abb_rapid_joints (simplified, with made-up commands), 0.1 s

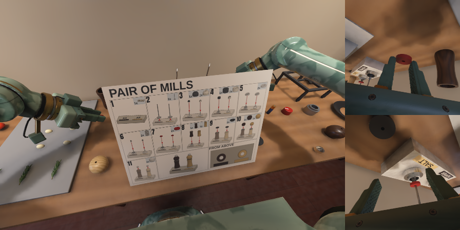R joints 80 68 -68 96 127 -75 -18, 550 -309 96, 30 53 -79, -87 49 0, 81. L joints 99 70 -93 126 101 -58 19, 474 201 97, 36 -49 -80, 81 59 0, 25. Torso joints 282. Base. Head -9 51. Camera 165 -12 431, 62 -10 -77, -16 -99 0
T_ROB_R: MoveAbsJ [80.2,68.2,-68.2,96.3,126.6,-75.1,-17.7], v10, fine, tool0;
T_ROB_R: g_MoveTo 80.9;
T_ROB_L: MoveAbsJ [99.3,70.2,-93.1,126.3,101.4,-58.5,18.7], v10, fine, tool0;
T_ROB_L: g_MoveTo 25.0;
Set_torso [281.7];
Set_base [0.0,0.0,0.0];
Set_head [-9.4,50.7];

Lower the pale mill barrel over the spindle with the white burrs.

T_ROB_R: MoveAbsJ [77.0,75.5,-67.4,98.1,125.1,-70.1,-17.1], v300, fine, tool0;
T_ROB_L: MoveAbsJ [103.1,62.7,-90.4,121.9,109.5,-63.3,17.3], v300, fine, tool0;
T_ROB_L: g_MoveTo 1.3;
Set_head [-9.3,50.7];
